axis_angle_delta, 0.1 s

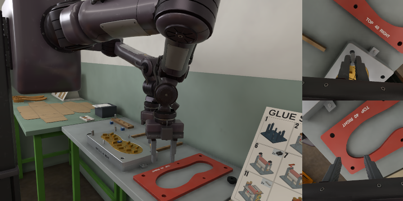R 309 -302 94, 0 0 -100, 86 -51 0, 48. L 390 -145 88, 0 0 -100, -87 -49 0, 11. Base. Camera -118 -775 399, 61 77 -19, 79 -61 3

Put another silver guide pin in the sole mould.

right position: 0.0 -0.1 0.0
left position: 0.0 0.0 -0.2; gripper: 0.0
base: 0.0 0.0 0.0
